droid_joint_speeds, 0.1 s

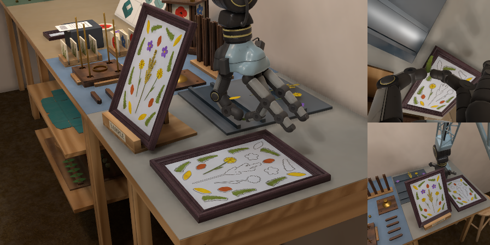R joints -1 48 -6 104 -1 26 56, 730 -75 57, 5 -9 -99, 52 -85 11, 5, tips 0 -16 159, 30 124 157, 0 13 161, -30 125 157. Torso joints 619. Camera 252 -1013 560, 30 85 -44, 93 -36 -4

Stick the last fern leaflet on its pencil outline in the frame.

[0.64, 0.02, 0.43, -0.11, -0.38, 0.02, -1.17, 1.00, 0.000, 0.010, 0.002, 0.000, -0.022, 0.018, 0.000, -0.015, -0.003, 0.000, -0.013, 0.013, 0.000]
